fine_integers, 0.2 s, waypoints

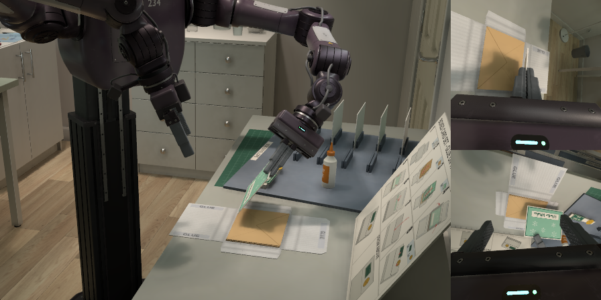R 457 -89 204, 20 33 -92, -86 52 0, 110. L 528 80 121, 2 -73 -68, -62 -54 57, 1. Base. Camera 1375 -699 600, -74 57 -36, 61 79 2
45667,-8925,20377,-13684,24186,2779,11000,52765,8042,12075,22230,-7579,3499,72,0,0,0

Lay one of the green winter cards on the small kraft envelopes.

45666,-8955,20395,-13689,24183,2781,11000,55245,4440,11346,22258,-7574,3576,0,-2,1,0
